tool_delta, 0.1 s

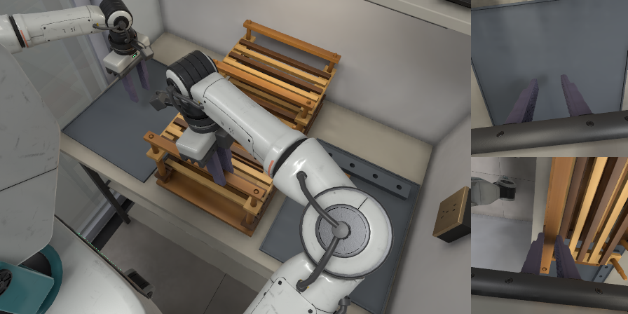R -2 608 318, 19 98 -11, 49 0 87, 21. L -257 748 663, 0 100 0, -49 0 -87, 45. Base. Camera 846, 3 86 51, 100 -4 0

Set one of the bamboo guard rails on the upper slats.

R501500507500501500479 L500500500
